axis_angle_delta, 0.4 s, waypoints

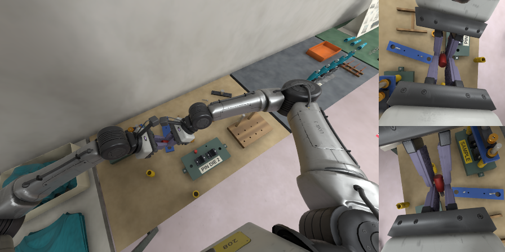R 420 -27 207, 0 75 -66, 100 0 0, 15. L 420 7 228, 0 -65 -76, -100 0 0, 18. Base. Head -24 62. Camera 218 -26 700, 42 -19 -89, -41 -91 0

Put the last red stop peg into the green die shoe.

right position: 0.0 0.0 0.0; gripper: 3.0
left position: 0.0 0.0 0.0; gripper: 0.0
base: 0.0 0.0 0.0
